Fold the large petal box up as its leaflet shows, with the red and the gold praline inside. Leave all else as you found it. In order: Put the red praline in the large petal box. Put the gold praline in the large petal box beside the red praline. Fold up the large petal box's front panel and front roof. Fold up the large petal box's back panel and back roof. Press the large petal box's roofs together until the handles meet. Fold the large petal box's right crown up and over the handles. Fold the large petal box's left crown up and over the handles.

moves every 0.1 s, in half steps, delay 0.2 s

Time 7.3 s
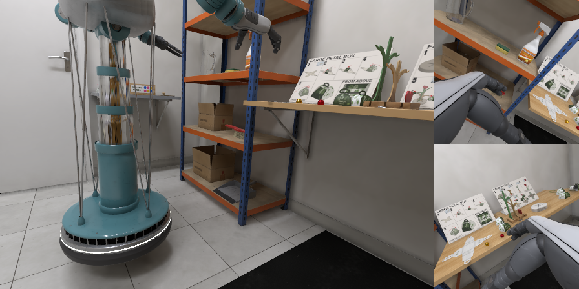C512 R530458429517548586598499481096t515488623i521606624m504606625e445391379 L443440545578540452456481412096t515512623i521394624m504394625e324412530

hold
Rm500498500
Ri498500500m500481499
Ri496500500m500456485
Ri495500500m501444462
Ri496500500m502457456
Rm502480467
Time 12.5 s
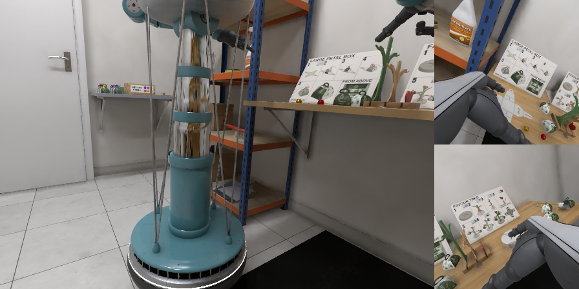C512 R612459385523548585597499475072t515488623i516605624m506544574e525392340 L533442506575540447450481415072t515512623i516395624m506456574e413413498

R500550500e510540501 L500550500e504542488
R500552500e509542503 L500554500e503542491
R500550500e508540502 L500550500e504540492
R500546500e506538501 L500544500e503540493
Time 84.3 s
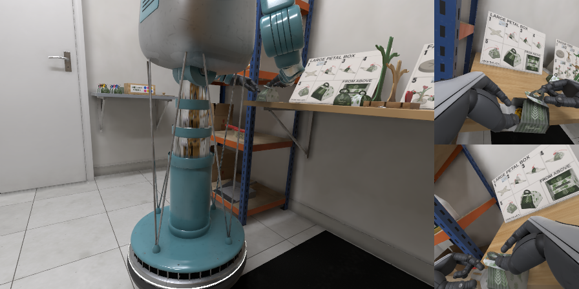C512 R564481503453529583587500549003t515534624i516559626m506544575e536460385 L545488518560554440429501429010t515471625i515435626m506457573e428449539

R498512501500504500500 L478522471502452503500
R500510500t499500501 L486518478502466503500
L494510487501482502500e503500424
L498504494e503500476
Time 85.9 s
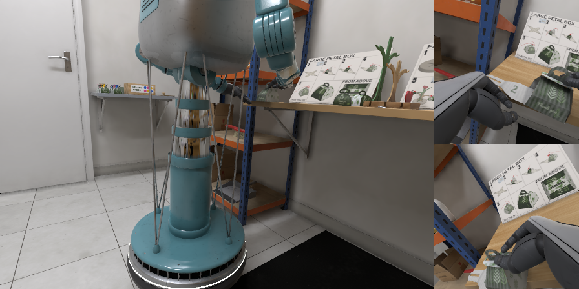C512 R564482503457529585589500545002t517534624i516559625m506544575e533460386 L541502516576557470463500407000t516463623i516444623m506457572e426456501

Rt490499500 L509472513503538505500t501490497i502510497
L506474513501550502500t501491497
L508476516501554502500t499506502i499493502m500500502
L512476518500556500500m500501503
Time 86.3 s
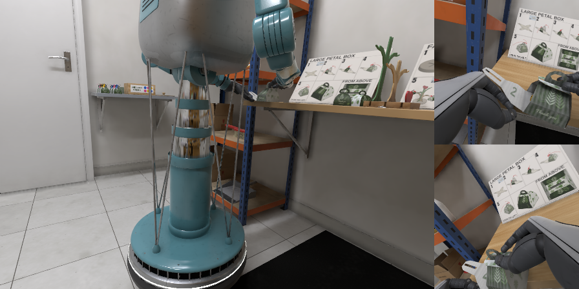C512 R564482503457529585589500545002t517535624i516560625m506544575e533460386 L543497518566561457445501417000t516460622i517448623m507456571e428453530

Rt490499499 L516476521498550501500
L518474524498542501500i499496501m500500502
Rt489498499 L522470522500532500500i499499501
L526468521500524500500
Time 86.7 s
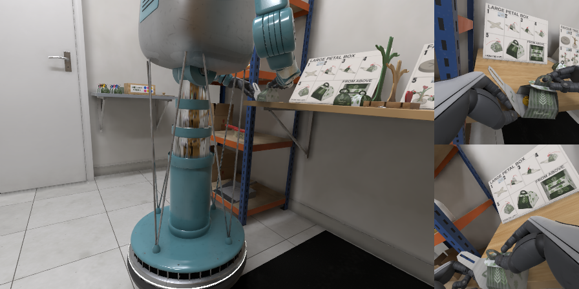C512 R564482503457529585589500545002t516535624i516560625m506544575e533460386 L545492521545562436418500442001t515465624i516441625m507457573e440437560

L525468517500514500500
L523464513500506500500
L517462501500504500500
Rt489499500 L515462490
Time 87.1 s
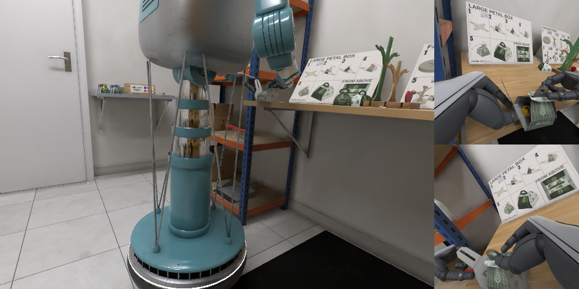C512 R564482503457528586589500545002t516534624i516560625m506544575e533460386 L550484525535562430411500455002t515466624i516440626m507457574e449426570

L517470482
L517476475
Rt488498499 L517486467e518512495
L516496463
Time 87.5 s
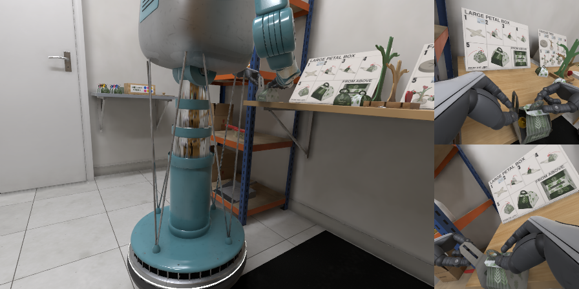C512 R564482503457528586589500545002t516535625i516560625m506544575e533460386 L553478523535562429410500456002t515466624i516440626m507457574e452425571

L516500470
L512502478
L507502488
hold
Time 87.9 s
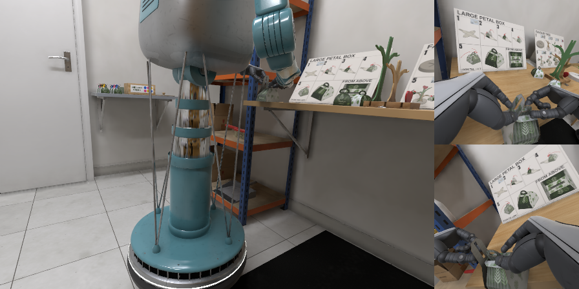C512 R564482503457528586589500545002t515534624i516560625m506544575e533461386 L556477516535562429410500456002t515466624i516440626m507457574e455428570

Rt489498499
hold
hold
L502502496500502500500
L506502491500504500500
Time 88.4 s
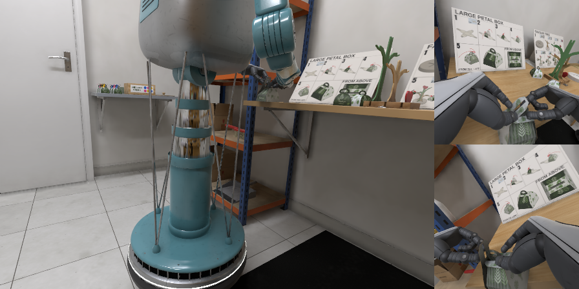C512 R564482503457528586589500545002t515534624i516560625m506544575e533461386 L557477515535562429410500456002t515466624i516441626m507457574e456429569

L507504486500506500500
L508508483
Rt489498500 L509508485500502500500
L507508488
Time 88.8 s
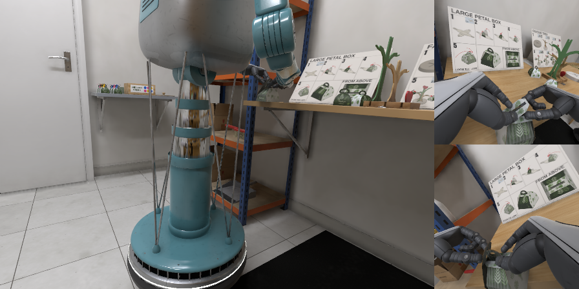C512 R564482503457528586589500545003t515534624i516560625m506544575e533461386 L558478513533562428409500459002t515466624i516441626m507457574e458430569

hold
hold
hold
R499508498t489494499i500503500
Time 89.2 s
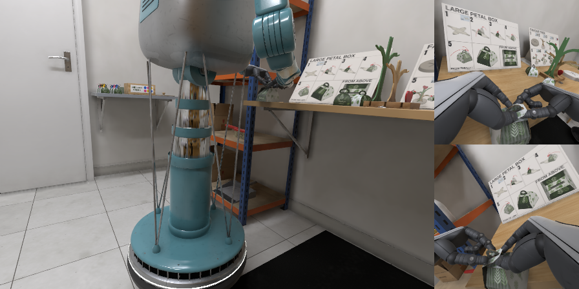C512 R564482503457528586589500545002t515534625i516560625m506544575e533461386 L559479511532562428409501459002t515466624i516441626m507457574e459431568

R499506498t489493499 Li500500499
R499504498
R501502494t490494499
R506500484t491495499
R510500472 Li499498501
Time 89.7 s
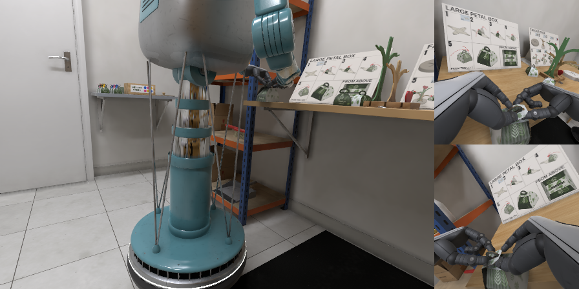C512 R564482503457529585589500545007t513530624i516562625m506544575e533461386 L559479511532562428409500459002t515466624i516442624m507457574e459431568

R515498461496502498500t494499499 L502502499i500498501
R518494455493504497500t496501499 L502504499
R520482451487512494500t505503501 L501508497i500501500
R521476445479518490500t508504501 L502512496i500501500
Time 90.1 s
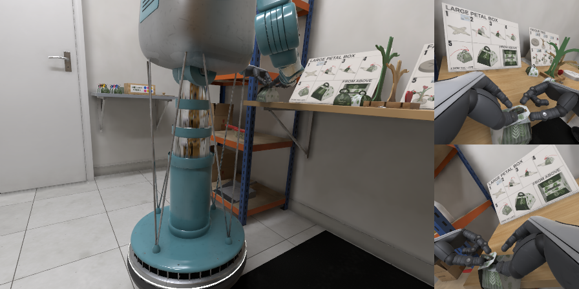C512 R567481496458531585590500544011t506527624i516562625m506544575e533459380 L559479511532562428409500459003t515466624i516440625m507456574e459431568

R519478452477520491500t508503501 L501512497
R515484464483516492500 L501510497
R508494483491508497500t502501500
R504498495 L500506500
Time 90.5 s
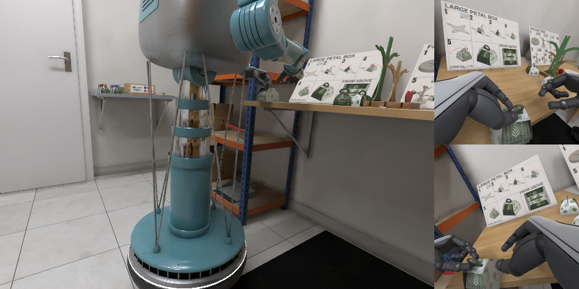C512 R571477486470545584594500533008t514530625i516562625m506544575e517459380 L559481510532561428409501459002t516466624i516441626m507456574e460432567

R500500500 L500506500
hold
Lt497501501
L504506502
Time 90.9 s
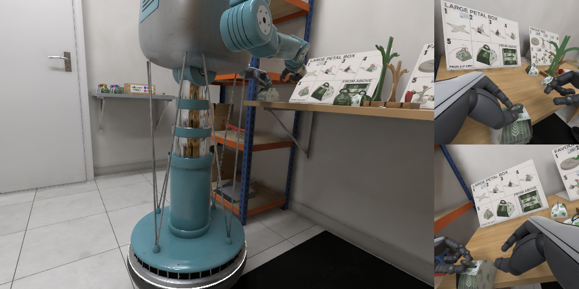C512 R572477484472547584595500531007t515531625i516562625m506544575e516459380 L559481510532561428409501459002t517465624i516441626m507456574e460432567

L511506505
L513504506t496501500
L513504506t495501500
L509504506
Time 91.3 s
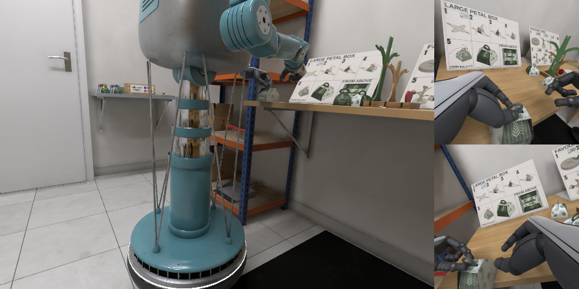C512 R572477484472547584595500531007t515531625i516562625m506544575e516459380 L561481511532561428409500459004t517467625i516441626m507456574e461432567

Lt495498499
Lt494498499
L501506502t494497499
Lt494497499
L499506503501500502500t494499498i500498500
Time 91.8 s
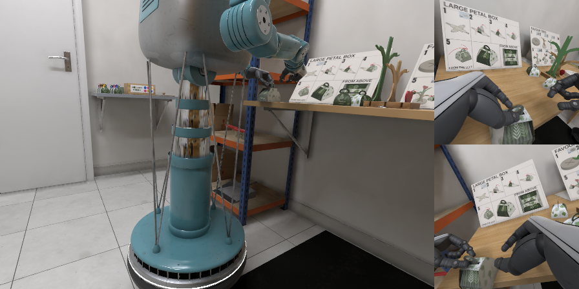C512 R572477484472547584595500531007t515531625i516562625m506544575e516459380 L562481511532561428409500460004t517468625i516441626m507456574e462432567

Lt493505498i499492500
Lt493513498i499487500
L499504503t493521498i499483500
Lt493524499i500485500
Lt494521499
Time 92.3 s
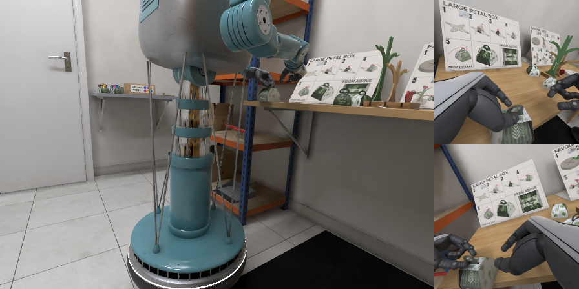C512 R572477484472547584595500531007t515531625i516562625m506544575e516459380 L562481511532561428409500460018t515476623i515429626m507456574e463431568

Lt494514499i500496500
Lt496506499
Lt498500500
Lt499496501
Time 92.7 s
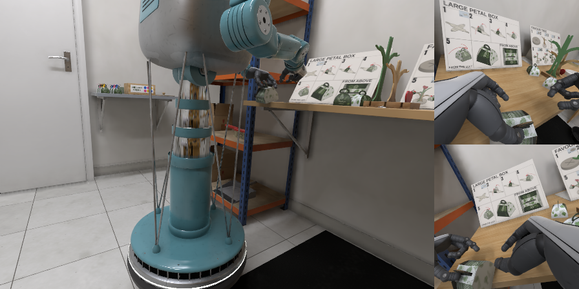C512 R572477484472547584595500531007t515531625i516562625m506544575e516459380 L562482511532562428409500459044t512497622i515420626m507456574e462431567

Lt500493501
Lt501492501
Lt501491501
Lt501492500
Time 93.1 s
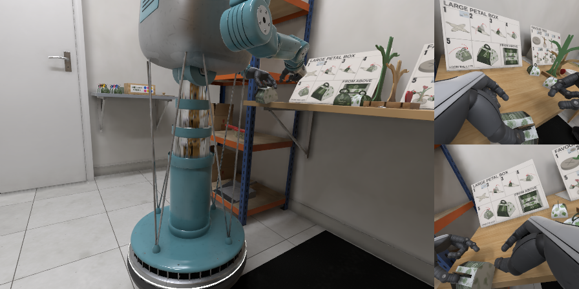C512 R572477484472547584595500531007t515531625i516562625m506544575e516459380 L562482512532562428409500460042t512495623i515420626m507456574e462431568

Lt500493500
Lt499494500
hold
Re527494480 Lt498496500
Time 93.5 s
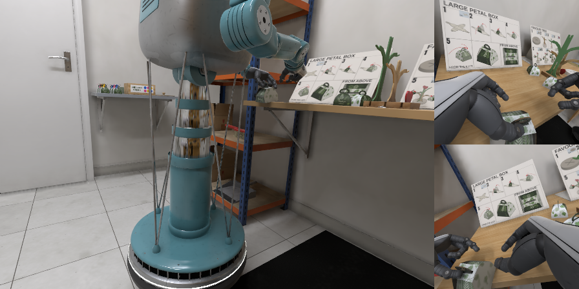C512 R572477484472547584595500531007t515531625i516562625m506544575e516459380 L562482511532562428409500460035t515488624i515420626m507456574e462431568

Re555488459
Re564484455
Re564484463
Re561482469
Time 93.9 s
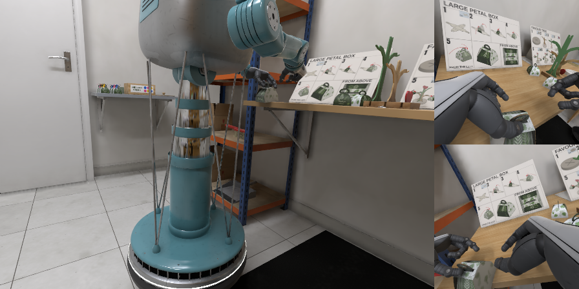C512 R572477484472547584595500531007t515531625i516562625m506544575e525456374 L562481511532562428409500460032t516485624i515420626m507456574e463431568

Re559480473
Re555480478 Lt497499500
Re553480482 Lt497500500
Re553478486
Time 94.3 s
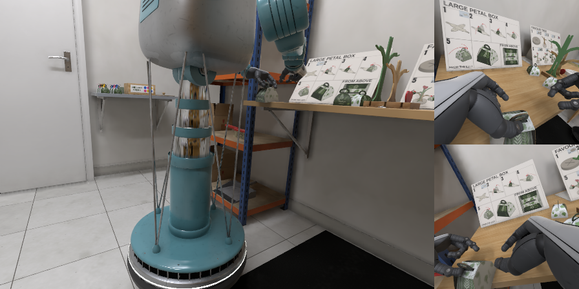C512 R572477485472547584595500531007t515531625i516562625m506544575e537452368 L562481512532562428409500460032t516485624i515420626m507456574e463431568

Re554478488 Lt497500500
Re554478491 Lt497500500
R497502499e537482495 Lt497500500
R491504501497502499500e512494499 L500500500
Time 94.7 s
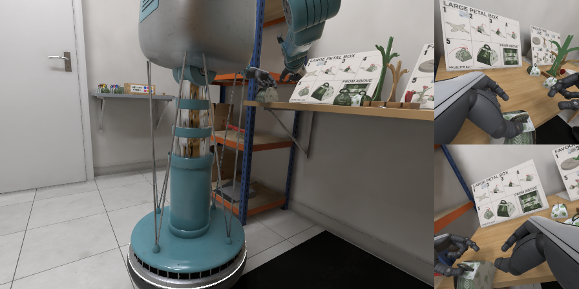C512 R572477485472547584595500531007t515531625i516562625m506544575e548448366 L562481511532562428409500460033t516486624i515420626m507456574e463431568

R478510500494502499500 L500498500
R462518501492504498500 L498494501t497500500
R451524501489504498500 L498490504
R443528501488506496500 L496488508t499500500
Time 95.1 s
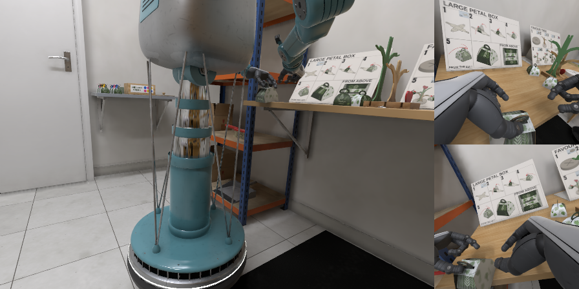C512 R567479484474550582595500530007t515531625i516562625m506544575e547449366 L562481512532562428409500459033t514486624i515420626m507456574e462431568

R442528503488506496500 L490484514t502501500
R444528506488506496500 L484482520500498500500
R452526510489504498500 L475480524499494498500
R458524516492504498500e461516524 L463478524497490499500t501500500
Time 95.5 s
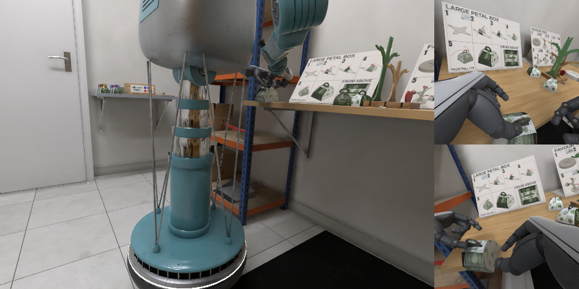C512 R557485485479557579597500526007t515531625i516562625m506544575e534453369 L560478514532562428409500459033t514486624i515420626m507456574e460428570

R467522522494504499500e464516529 L452478525497484499500
R474520529497504499500e465518535 L443478523496480498500
R479518533500506500500e467516536 L438478522496478498500
R479516533 L436478523498478497500
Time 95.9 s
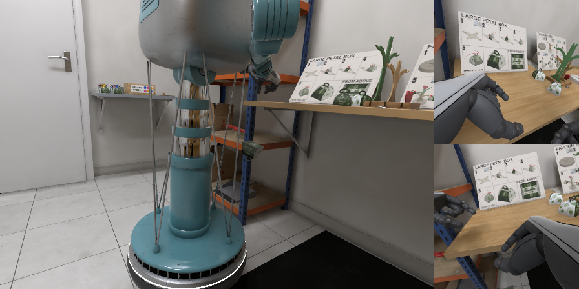C512 R548490489482562577597500523007t515531625i516562625m506544575e526457375 L550473520541560431414500449034t515487624i515420626m507456574e445427569

R478516532500504500500 L442480521498480497500
R479516530500504500500 L449482517497482499500
R483514525500504500500 L460486512497486499500
R489510519 L472492509499492498500
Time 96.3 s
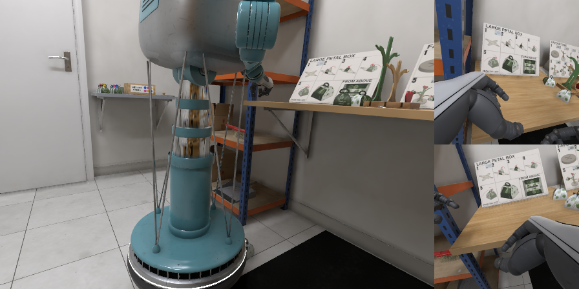C512 R544493496485562577598500520007t515531625i516562625m506544575e518459382 L539469524551558437422500438034t515487624i515420626m507456574e429424565

R495506511500502500500 L484496505499496498500
hold
hold
R500500500
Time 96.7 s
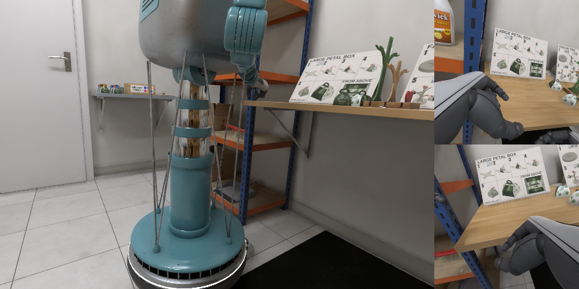C512 R542495499486562578598500518007t515531625i516562625m506544575e515460385 L534467526555557439425500433034t515487624i515420626m507456574e424422564

hold
R501502494498498501500t500495500i499506500
R505506482496498501500t500489500i499511500
R513512465491494501500t500484500i499516500
R520520446486490504500t500482500i500518500e553488453
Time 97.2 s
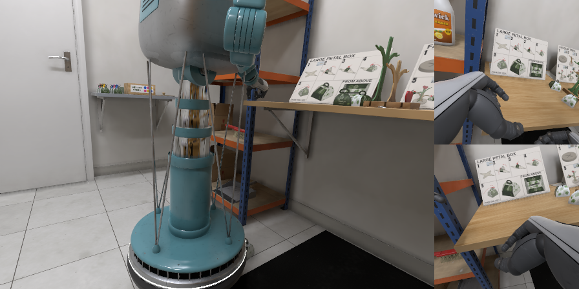C512 R542496498485562577598501518011t515529625i515565625m506544575e517460384 L534467526555557439425500433034t515487624i515420626m507456574e424422564

R525524433483490507500t500482500i500518500e568482443
R526526427482488505500t500481500i500518500e570474442
R527528425481486503500t500481499i500518499e568468443
R526530423480486506500t500483498i500516498e566464447
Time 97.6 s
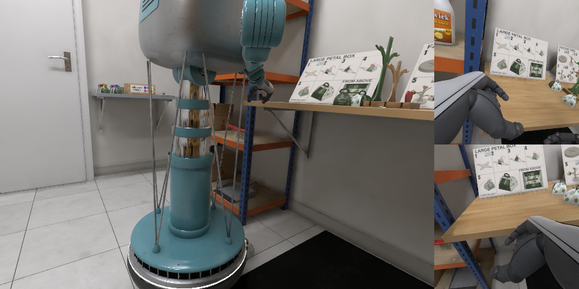C512 R547501484478570567596506526046t515505625i515589626m506544575e529456373 L534467526555557439425500433034t515487624i515420626m507456574e424422564

R527528425480488506500i501511498e565460453
R528528426480488506500
R526532427479486504500
R527536429477486505500
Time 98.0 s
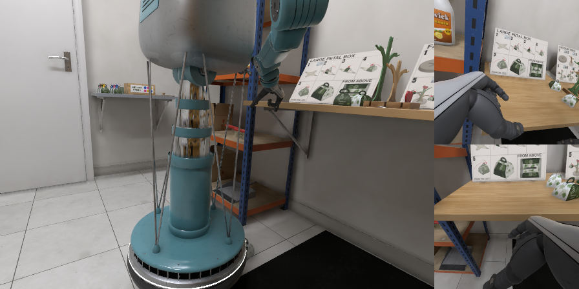C512 R552507469470577556594513532070t515489623i515605624m506544575e543447362 L534467526555557439425500433034t515487624i515420626m507456574e424422564

R526542435474484508500
R529552442469480508500
R531558449467478508500
R530560451465478509500
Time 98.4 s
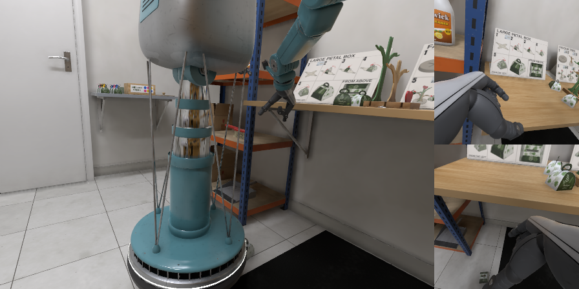C512 R557515454461584537589524540071t515489623i516606624m506544575e556440359 L534467526555557439425500433034t515487624i515420626m507456574e424422564

R527562451466478510500
R527564451466478510500
R527564454465478509500
R527564454465478509500
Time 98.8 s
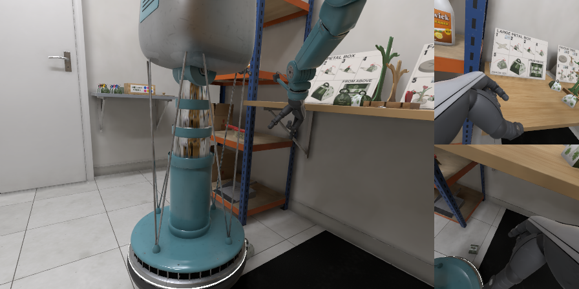C512 R563529442451587508579540545071t515489623i516606624m506544575e566438366 L534467526555557439425500433034t515487624i515420626m507456574e424422564

R527562454465478509500
R523560456467480508500e520518556
R519550463473482506500
R516536473482488505500
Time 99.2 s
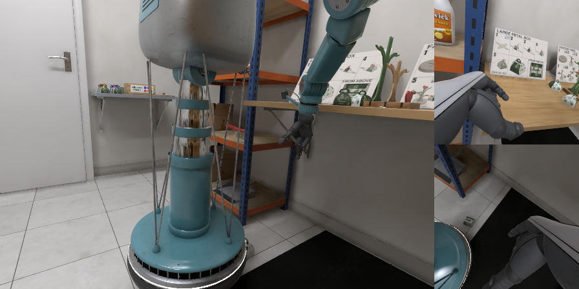C512 R569542431447582478569557545071t515489623i516606624m506544575e570442377 L534467526555557439425500433034t515487624i515420626m507456574e424422564

R509520485489494502500
R504508495496496501500
hold
hold
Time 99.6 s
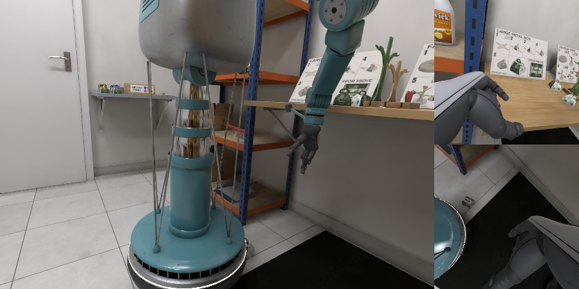C512 R572549425446576464563564543071t515489623i516606624m506544575e571444382 L534467526555557439425500433034t515487624i515420626m507456574e424422564

hold
Ri504504499m499498501
Ri504503499m499501504
Ri504503499
Ri504503499m500501504
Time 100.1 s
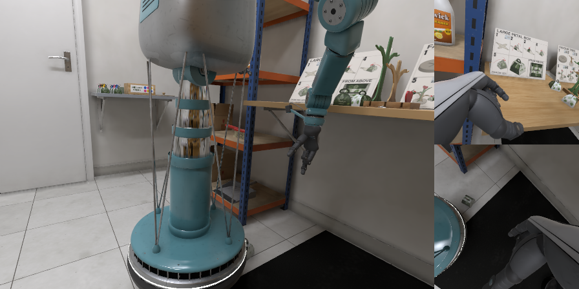C512 R572549425447576464563565543072t515488623i518608623m506543576e571444382 L534467526555557439425500433034t515487624i515420626m507456574e424422564

Ri503505498m500501504
Ri502505498m500502504
Rm500502504
Ri501503498m500502504
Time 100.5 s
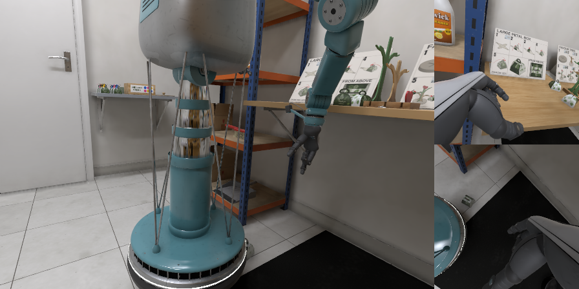C512 R572549425447576464563565543075t515488623i522613621m505545581e571444382 L534467526555557439425500433034t515487624i515420626m507456574e424422564

Ri501503498m500502504
Rm500502504
Ri500503498m500502504
Rm500502504
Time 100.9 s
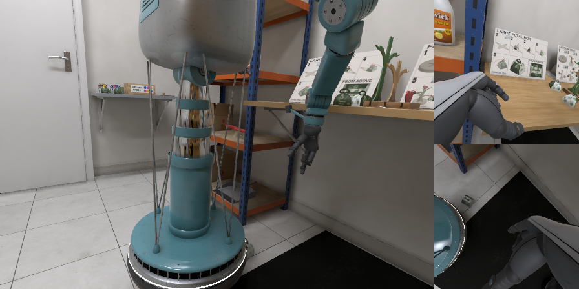C512 R572549425447576464563565543077t515488623i523613621m505548587e571444382 L534467526555557439425500433034t515487624i515420626m507456574e424422564

Ri493492503m501496489
Rm501496489
Ri494494502
Rm500498494
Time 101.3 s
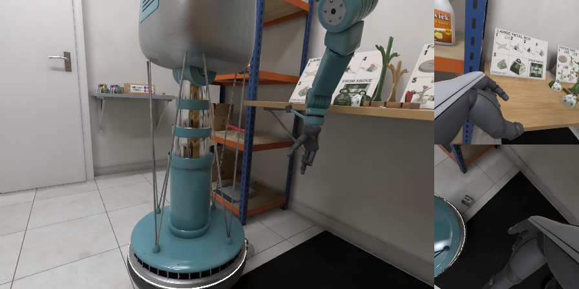C512 R572549425447576464563564543073t515488623i518607623m506545580e571444382 L534467526555557439425500433034t515487624i515420626m507456574e424422564

Rm500499496
hold
hold
hold
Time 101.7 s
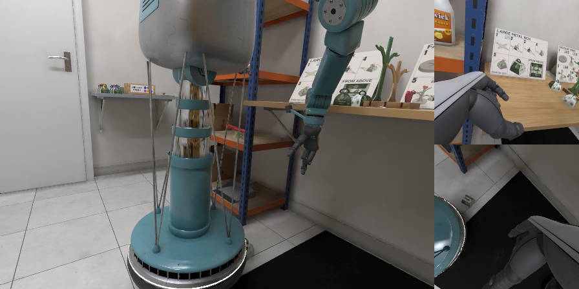C512 R572549425447576464563564543071t515488623i515606624m506544574e571444382 L534467526555557439425500433034t515487624i515420626m507456574e424422564

hold
Rm499497499
Rm499501504
hold
Rm500501504
Rm500501504
Rm500502504
Rm500502504
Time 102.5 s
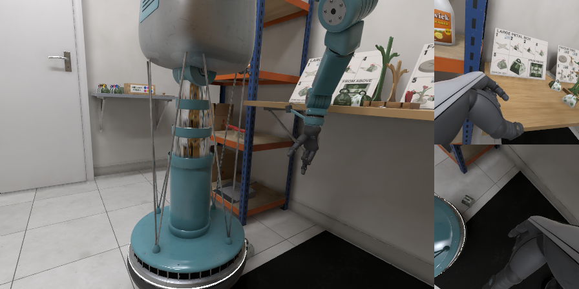C512 R572549425447576464563564543071t515488623i515606624m505544578e571444382 L534467526555557439425500433034t515487624i515420626m507456574e424422564

Rm500502504
Rm500502504
Rm500502504
Rm500502504
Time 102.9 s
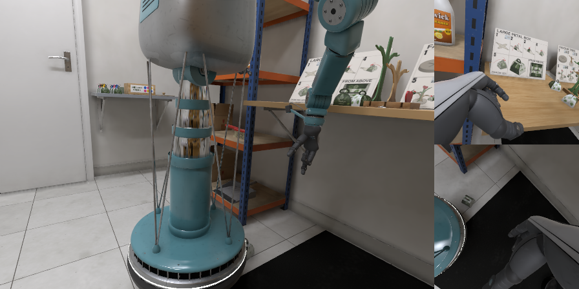C512 R572549425447576464563564543072t515488623i515606624m505546584e571444382 L534467526555557439425500433034t515487624i515420626m507456574e424422564

Rm500502504
R499500498m500503504 L497500499
R495502496m500503504 L488506501
R490506492500498500500m500503504 L474512500e481486496
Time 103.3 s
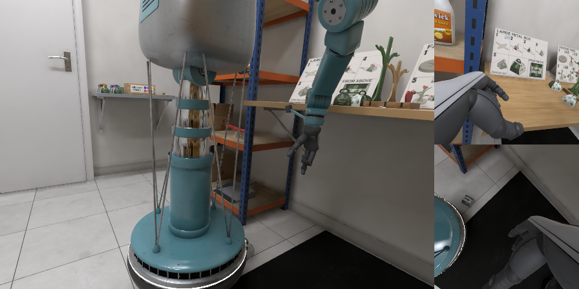C512 R572549425447576464563564543073t515488623i515606624m505548588e571444382 L534467526555557439425500433034t515487624i515420626m507456574e424422564

R483510485502494499500m499503504 L452520503500498500500e463478488
R477514477502492499500m499503504 L435528502e446476476
R474516472502492499500m499503504 L425534502e435482459
R473516474502492499500m499503504 L425536502e429492444
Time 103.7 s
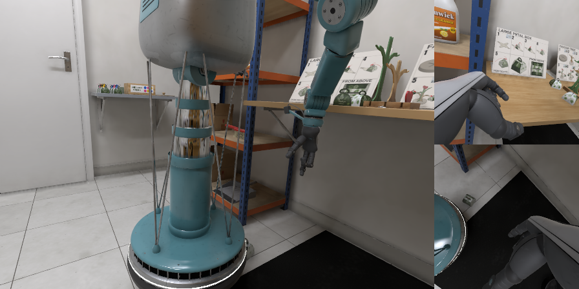C512 R569551423448577463562564545075t515488623i515606624m505552593e570444381 L527470526555557439426500433034t515487624i515420626m507456574e416418561

R473516474501492497500m499504504 L430544510
R472516473501492497500m499504504 L437554520
R472516473500492500500m500504504 L443564530
R472516473500492500500m500504503 L451570535
